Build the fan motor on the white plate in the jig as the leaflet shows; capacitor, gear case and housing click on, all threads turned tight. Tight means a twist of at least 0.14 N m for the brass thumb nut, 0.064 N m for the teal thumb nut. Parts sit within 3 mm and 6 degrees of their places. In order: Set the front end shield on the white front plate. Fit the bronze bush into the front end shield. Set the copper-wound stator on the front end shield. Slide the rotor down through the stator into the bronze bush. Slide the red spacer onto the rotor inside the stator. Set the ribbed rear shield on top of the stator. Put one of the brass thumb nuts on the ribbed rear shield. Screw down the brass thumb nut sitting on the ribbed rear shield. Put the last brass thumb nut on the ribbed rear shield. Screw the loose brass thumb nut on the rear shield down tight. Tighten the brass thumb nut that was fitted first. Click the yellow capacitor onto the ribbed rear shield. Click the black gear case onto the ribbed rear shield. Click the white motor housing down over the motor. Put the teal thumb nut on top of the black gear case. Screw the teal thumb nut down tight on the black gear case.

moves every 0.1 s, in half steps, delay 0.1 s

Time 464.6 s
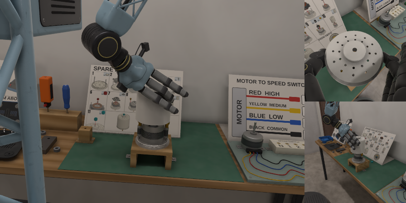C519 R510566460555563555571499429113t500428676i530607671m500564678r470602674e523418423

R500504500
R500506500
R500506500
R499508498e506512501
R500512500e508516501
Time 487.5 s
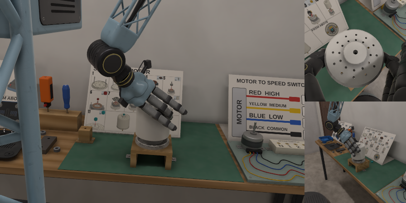C519 R511580460552569551571500429113t500429676i530607671m500565677r470602674e524428426

hold
hold
hold
R500496497498500501500
R500488497
R500480497
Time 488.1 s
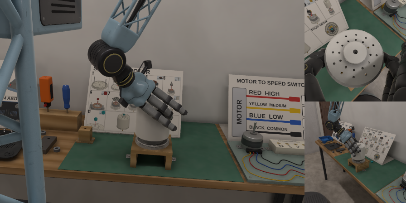C519 R511580460551569551571499429113t500429676i530607671m500565677r470602674e524426426

R499478498e500478490
R500478500e500480490
R500478500e497478492
R498476501e494476492
R498478501e494476492
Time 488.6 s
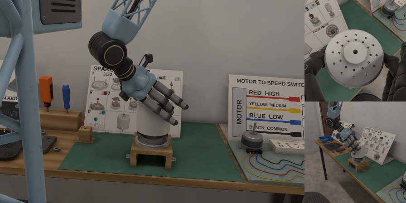C519 R511574460551569550571499429113t500429676i530607671m500565677r470602674e523420423

R500476500e494476492
R500478500e494476492
R500478500e494476492
R500478500e493476490
R500476500e494476489
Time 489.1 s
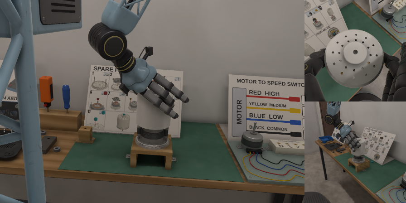C519 R511568460551569551571499429113t500429676i530607671m500565677r470602674e522414421

R498478501
R500478503
R498488501
hold
hold
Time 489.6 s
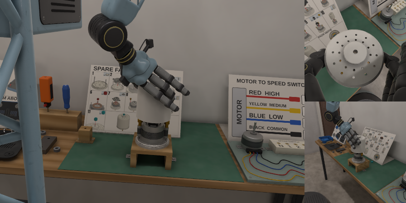C519 R510564460551570550571499429113t500429676i530607671m500565677r470602674e520409420

R500498500
hold
R501500502
R502504503
R502506503500500497500
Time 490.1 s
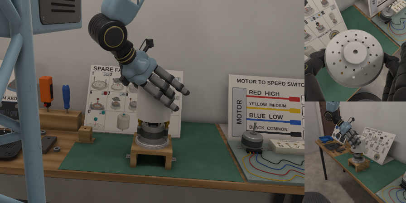C519 R511564461551569551571499429113t500429676i530607671m500565677r470602674e520409420

R501506502
R500508500
R500510500
R499512498
R500512500
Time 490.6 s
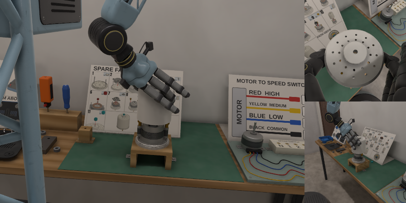C519 R511566461552569551571499429113t500429676i530607671m500565677r470602674e521413422

R500510500e510514500
R500510500e510514500
R502512499
R500512500
R497510500
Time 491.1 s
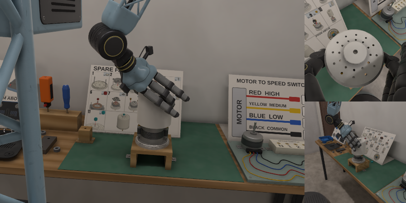C519 R511569461552569551571499429113t500429676i530607671m500565677r470602674e522416422

R499510498
R500512500
R500512500
R499510498
R499510498
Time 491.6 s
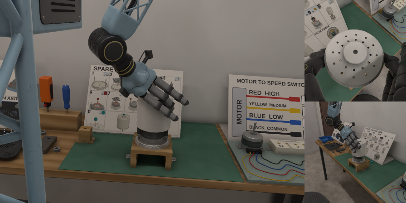C519 R511573461552569551571499429113t500429676i530607671m500565677r470602674e522420424

R500510500
R501510502
R500510500
R499512498
R499512498e507516500
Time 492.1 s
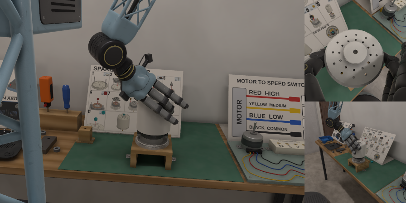C519 R511576461552569551571499429113t500429676i530607671m500565677r470602674e523423426

R500512500
R500510500
R500510500
R499508498
hold
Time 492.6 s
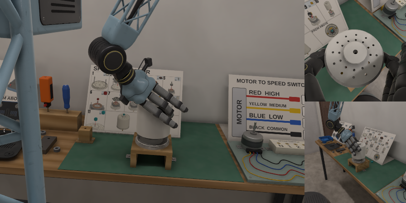C519 R511579461552569551571499429113t500429676i530607671m500565677r470602674e524426426

R500500500
hold
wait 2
R499500498
R497502500
R496504501
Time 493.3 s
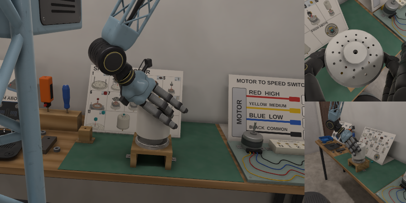C519 R511579461552569551571499429113t500429676i530607671m500565677r470602674e524427426

R498504501
R500502500
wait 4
R500500500
R500502500
R500504500
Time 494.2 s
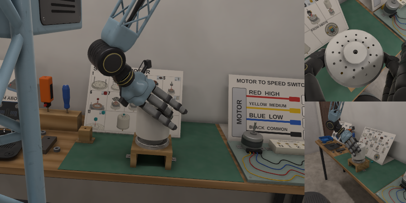C519 R511580461552569551571499429113t500429676i530607671m500565677r470602674e524428427

R500504500
R500504500
R500504500
R500506500
R499508498
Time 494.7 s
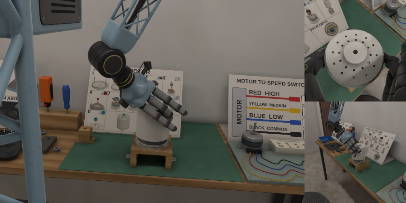C519 R511581461552569551571499429113t500429676i530607671m500565677r470602674e524429427

R499510498
R499510498e509514498
R500510500e509512498
R502510499
R500510500
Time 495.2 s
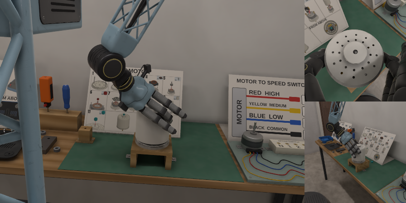C519 R511584461552569551571499429113t500429676i530607671m500565677r470602674e525432428

R500510500
R500508500
R499506498
R497504500
R500506500
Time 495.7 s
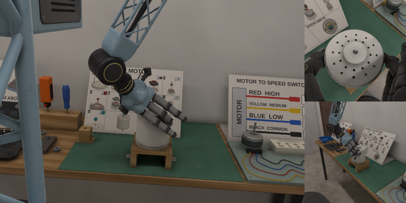C519 R511586461552569551571498429113t500429676i530607671m500565677r470602674e525434428

R500508500
R500510500
R500514500
R500516500
R500518500
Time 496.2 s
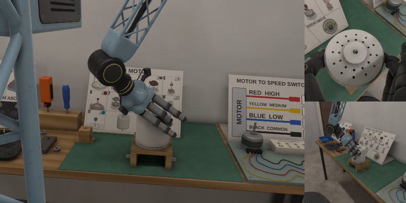C519 R511586461552568551571499429113t500429676i530607671m500565677r470602674e525435429

R498518501
R500520500
R500524500
R500526500
R501500502500500500500
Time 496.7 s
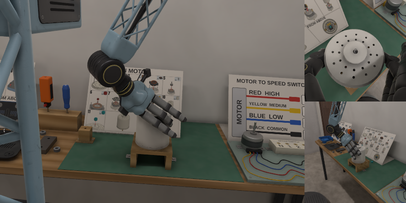C519 R511587461553568551571499429113t500429676i530607671m500565677r470602674e524436429

hold
hold
hold
hold
hold
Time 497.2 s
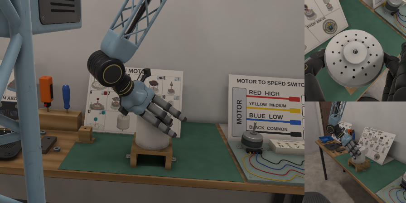C519 R511586461553568551571498429113t500429676i530607671m500565677r470602674e524435429

R501500502
R501498502
hold
R501498502
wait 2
Rt500518502m500472500r500503498
Rt500499500m500500501r500501500
Rm500501500
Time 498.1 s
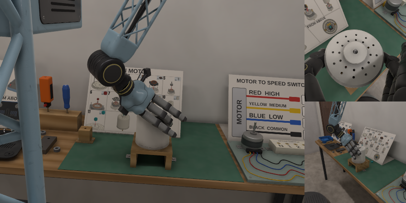C519 R511586461553568551571498429114t500428676i530607671m500565678r470601674e524435429

Rr500501499
Rt500499500
Ri500501499m500500501
Rt500496500i500504497m500505500r500503498
Rt500493500i500511492m500509500r500514491
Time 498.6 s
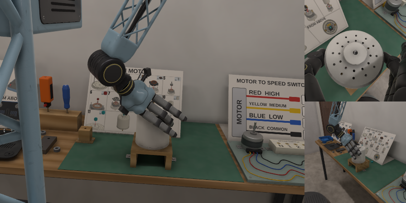C519 R511586461553568551571499429120t500426675i530608670m500569678r470602673e524435429

Rt500492500i500512491m500510500r500515490
Rt500491500i500512491m500510500r500513491
Rt500495500i500508493r500508494
Rt500499500r500505495
Ri500503497r500505495
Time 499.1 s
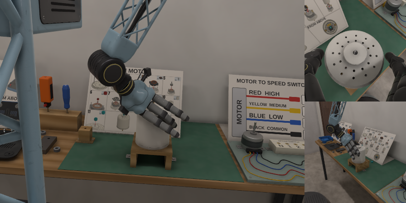C519 R511586461553568551571499429143t500416675i530623659m500582678r470619662e524435429

Rr500505495
hold
Rt500500501
Rr500501499
hold
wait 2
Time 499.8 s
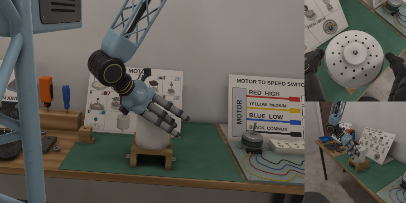C519 R511586461553568551571499429142t500416676i530624657m500582678r470624657e524435429

R500488500t500503500m500495501e504486495
R500474500t500507500m500492501e501478489
R500464500t500510500m500489500e499462488
R498460501t500509500m500489500e494452489
R500452507497498502500t500507500m500489500e491436482
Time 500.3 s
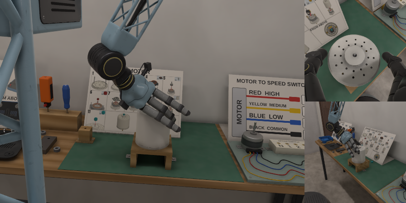C519 R511579461552568551571499429122t500426676i530624657m500571678r470624657e523427427

R505452514494498505500t500506500m500489500e490426475
R509458528492496509500t500506500m500489500
R512472541489494511500t500507499m500489500
R513486550487492513500t500508499m500489500
R513494550485492514500t500508500m500489500
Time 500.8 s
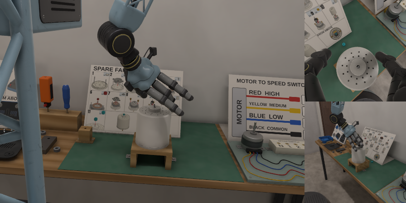C519 R513571469545575548574499433096t500435676i530624657m500554678r470624657e519410422

R513502546485494514500t500508500m500488500e485468491
R513508543485494514500t500509500m500488500
R512514541485492514500t500509500m500489500
R511516540487492513500t500509500m500495500
R510520535486492511500t500509500m500496500
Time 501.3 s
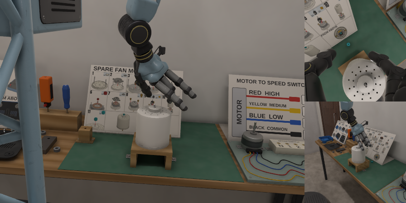C519 R516573481533586540578499438069t500447676i530624657m500539678r470624657e515405422

R510522533486494511500t500510500
R509524531484494512500t500511500
R508526527484494512500t500503500m500494499r500500501
R508528527486492511500t500511498i500495504m500480495r500497503
R508532524486492511500t500502500i500501500m500501500r500500501
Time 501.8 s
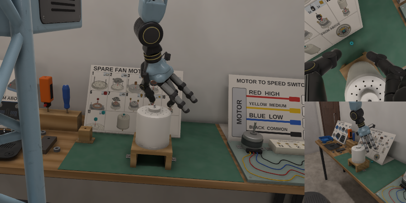C519 R518580489521593530582500443049t500458676i530624658m500530677r470624657e505406431

R509534521485494509500i500501499m500504501
R506534521485494509500t500501500m500510502
R503534520485494509500t500502500
R506536518483494508500
R507540515483494508500
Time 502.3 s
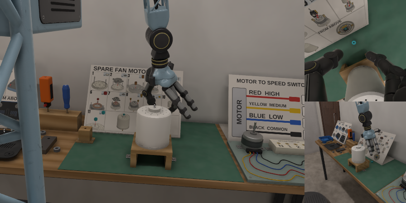C519 R519589493511598519585501447051t500461676i530624657m500535678r470624657e487413445

R505544514485494507500
R506548511485494507500
R505550509485492507500
R502550509486494508500
R502546506489496506500
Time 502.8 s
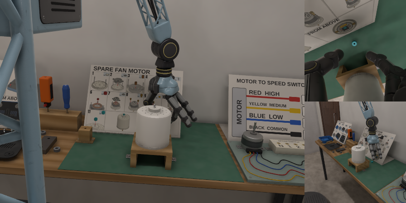C519 R520603497502600504588500453051t500461676i530624657m500535678r470624657e470435458

R504540502492496503500
R501534502494498502500
R500526500
R500522500
R502512499
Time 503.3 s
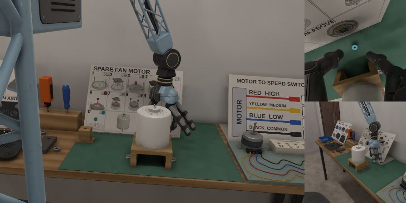C519 R520611497500600500589500454051t500461676i530624657m500535678r470624657e469445461

hold
hold
hold
R500502500t500503500m500497500
R499506498t500506500m500494500
R499510498500498500500t500510500m500491500
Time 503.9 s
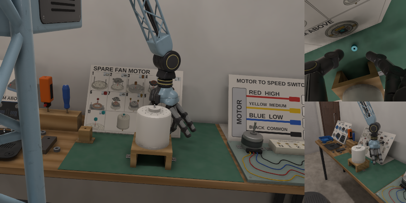C519 R520612497500600500589500454046t500464676i530624657m500533678r470624657e470446461

R499512498t500505500m500496500
R500512500t500505500m500496500
R498510501t500502500
R497510500501500502500t500510497i500497503m500485495r500496503
R499512498t500502500i500501500m500499500r500500499
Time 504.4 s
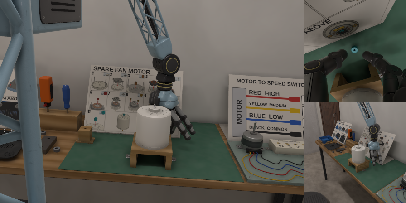C519 R519615497500600500589500455029t500472675i530624657m500524677r470623658e471448461

R499512498t500505499i500499501m500493499r500499500
R497512500t500498502i500501499m500506503r500503498
R497512500t500499501r500501499
R500512500t500498501m500504501r500501499
R500510500
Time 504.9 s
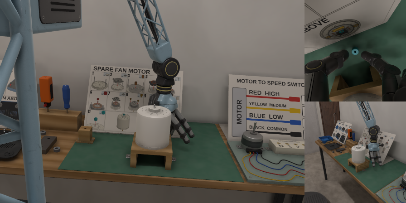C519 R519619497500600500589500455028t500473676i530624657m500525678r470624657e471451461

R500510500
R500510500
R500512500
R500512500
R500508500
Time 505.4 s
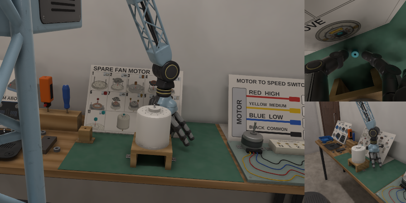C519 R519622497499600500589501455028t500473676i530625657m500525678r470625656e472454461

hold
R500500500
hold
hold
Rt500499500
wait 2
R500498500t500503500m500497500
Rt500504500m500496500
R500498500t500504500m500496500
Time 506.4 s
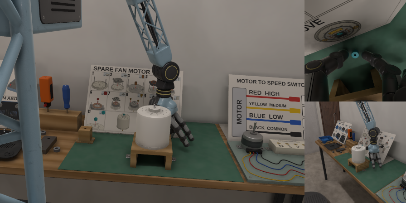C519 R519622497500600500589501455026t500474676i530625657m500523678r470625656e472453461

Rt500504500m500496500
Rt500504500m500496500
Rt500504500m500496500
Rt500504500m500496500
Rt500501500m500499500
